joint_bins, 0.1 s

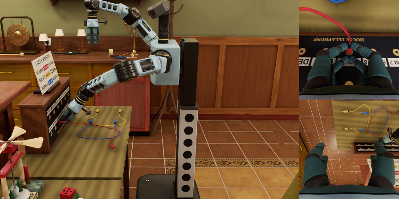R joints 143 7 -122 60 145 -102 -47, 472 -54 478, 0 0 -100, 0 100 0, 112, tips 19 -66 131, 19 66 131, -19 66 131, -19 -66 131. L joints 97 55 -123 101 47 -41 -19, 598 276 96, 62 -1 -78, 1 100 0, 4, tips 20 11 130, 19 -10 129, -19 -8 130, -19 8 130. Torso joints 716. Base. Camera 163 1859 749, -2 -95 -32, -100 2 1

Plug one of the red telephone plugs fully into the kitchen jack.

129 128 128 128 128 128 128 255 128 128 128 128 128 128 128 128 128 128 128 128 134 136 126 137 134 130 114 47 128 131 128 128 125 128 128 125 128 128 131 128 127 128 128 128
